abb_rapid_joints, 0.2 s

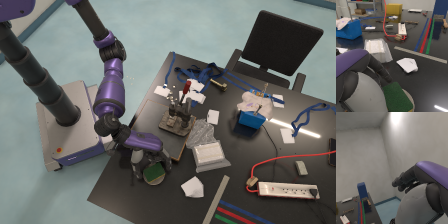R joints 15 24 -26 136 28 -50 58, 633 -16 494, 24 84 -48, 90 -1 43, 168, tips 26 -19 216, 37 182 218, 7 183 219, -22 184 213, -49 181 180. L joints 15 16 -19 92 -25 -80 115, 830 476 56, 56 -6 -83, -10 -100 0, 81, tips 26 -8 217, 26 -155 220, 11 -76 130, -17 -70 116, -37 -68 105. Torso joints 618. Camera 1115 429 1169, -45 18 -88, 38 93 0
T_ROB_R: MoveAbsJ [15.0,23.5,-25.5,136.4,28.1,-50.4,57.8], vmax, fine, tool0;
T_ROB_R: g_MoveTo 168.0;
T_ROB_R: Set_thumb [26.2,-18.5,216.2];
T_ROB_R: Set_index [36.9,182.4,218.3];
T_ROB_R: Set_middle [7.0,183.1,219.3];
T_ROB_R: Set_ring [-21.9,183.8,212.8];
T_ROB_R: Set_little [-49.1,180.7,180.0];
T_ROB_L: MoveAbsJ [14.7,16.3,-18.8,92.4,-24.6,-79.8,115.2], vmax, fine, tool0;
T_ROB_L: g_MoveTo 81.1;
T_ROB_L: Set_thumb [25.7,-8.2,217.2];
T_ROB_L: Set_index [26.1,-155.0,219.7];
T_ROB_L: Set_middle [11.2,-76.1,130.0];
T_ROB_L: Set_ring [-16.9,-70.2,115.6];
T_ROB_L: Set_little [-37.4,-68.5,104.6];
Set_torso [618.5];

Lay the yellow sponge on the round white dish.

T_ROB_R: MoveAbsJ [15.1,23.5,-25.5,136.5,28.1,-50.5,57.9], vmax, fine, tool0;
T_ROB_L: MoveAbsJ [14.9,16.9,-18.7,95.3,-23.7,-82.4,113.9], vmax, fine, tool0;
T_ROB_L: g_MoveTo 81.6;
T_ROB_L: Set_thumb [25.8,-8.3,217.2];
T_ROB_L: Set_middle [11.2,-76.1,129.5];
T_ROB_L: Set_ring [-17.0,-70.2,115.6];
T_ROB_L: Set_little [-37.1,-68.5,104.7];
Set_torso [617.6];
